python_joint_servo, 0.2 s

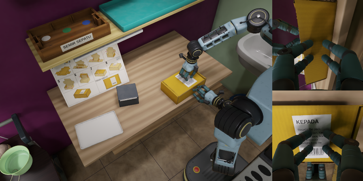R joints 106 8 -125 83 109 -60 155, 494 -20 851, 5 0 -100, 0 -100 0, 22, tips 19 -19 131, 19 19 131, -19 18 131, -19 -18 131. L joints -15 6 -56 108 -76 -59 73, 395 -13 805, 95 0 -31, -31 0 -95, 17, tips 19 17 131, 19 -17 131, -19 -17 131, -19 17 131. Torso joints 658. Base. Camera -45 689 1786, 53 -33 -78, -58 -81 -5
right.servo_j([1.856, 0.146, -2.180, 1.454, 1.908, -1.046, 2.712])
right.gripper.move(0.022)
right.move_thumb(0.019, -0.019, 0.131)
right.move_index(0.019, 0.019, 0.131)
right.move_middle(-0.019, 0.018, 0.131)
right.move_ring(-0.019, -0.018, 0.131)
left.servo_j([-0.268, 0.097, -0.977, 1.881, -1.320, -1.022, 1.274])
left.gripper.move(0.017)
left.move_thumb(0.019, 0.017, 0.131)
left.move_index(0.019, -0.017, 0.131)
left.move_middle(-0.019, -0.017, 0.131)
left.move_ring(-0.019, 0.017, 0.131)
torso.move(0.658)
base.move(0.000, 0.000, 0.000)

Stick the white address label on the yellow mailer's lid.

right.servo_j([1.893, 0.162, -2.200, 1.568, 1.887, -1.007, 2.795])
right.gripper.move(0.023)
right.move_middle(-0.019, 0.019, 0.131)
right.move_ring(-0.019, -0.019, 0.132)
left.servo_j([-0.266, 0.095, -0.975, 1.877, -1.319, -1.021, 1.275])
left.gripper.move(0.019)
